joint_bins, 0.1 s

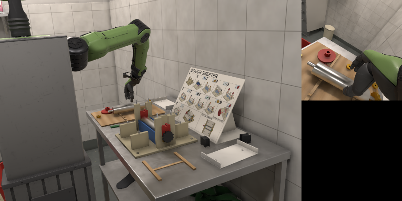R joints -51 112 81 13 116, 488 -525 92, 0 9 -100, 100 -2 0, 56, tips 15 11 125, 21 82 125, 4 82 125, -13 82 122. Torso joints 745. Base. Camera -986 17 533, 87 -40 -28, -43 -90 -6

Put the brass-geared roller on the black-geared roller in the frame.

128 128 128 128 128 149 128 128 128 128 128 128 128 128 128 128 128 128 123 128 128 128
